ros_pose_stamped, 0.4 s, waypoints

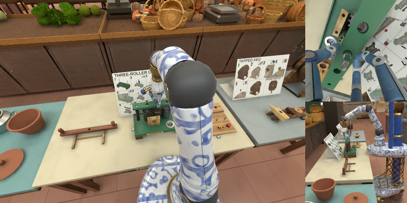R 493 78 202, -3 1 -100, 100 8 -3, 23, tips 0 -45 146, 4 5 146, -5 5 145. Base. Head -5 48. Camera 19 144 722, 67 -6 -74, -9 -100 0
pose: {position: {x: 0.4932, y: 0.0782, z: 0.2016}, orientation: {x: -0.678, y: -0.735, z: 0.005, w: 0.013}}
gripper: {position: 0.0228}
thumb: {thumb_x: 0.0000, thumb_y: -0.0449, thumb_z: 0.1459}
index: {index_x: 0.0044, index_y: 0.0045, index_z: 0.1456}
middle: {middle_x: -0.0053, middle_y: 0.0046, middle_z: 0.1449}
base: {forward: 0.0000, left: 0.0000, turn_left: 0.000}
head: {pan: -0.089, tilt: 0.837}

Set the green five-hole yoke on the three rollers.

pose: {position: {x: 0.4920, y: 0.0786, z: 0.1805}, orientation: {x: -0.678, y: -0.735, z: 0.006, w: 0.015}}
gripper: {position: 0.0339}
thumb: {thumb_x: 0.0000, thumb_y: -0.0099, thumb_z: 0.1341}
index: {index_x: -0.0294, index_y: -0.0171, index_z: 0.1105}
middle: {middle_x: 0.0275, middle_y: -0.0160, middle_z: 0.1118}
base: {forward: 0.0001, left: -0.0002, turn_left: 0.000}
